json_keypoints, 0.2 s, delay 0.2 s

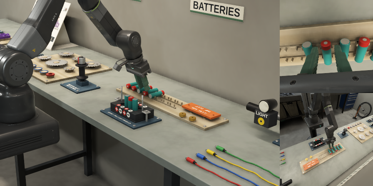R 627 -17 60, 34 0 -94, 0 100 0, 30. Camera -532 -1463 693, 58 74 -34, 79 -62 1
{"arm": {"points": [586.0, -17.0, 172.7, 626.8, -41.9, 59.9, 626.9, 7.8, 59.9]}}

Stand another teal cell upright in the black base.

{"arm": {"points": [586.6, -18.7, 147.5, 627.4, -43.2, 34.6, 627.1, 6.5, 34.6]}}
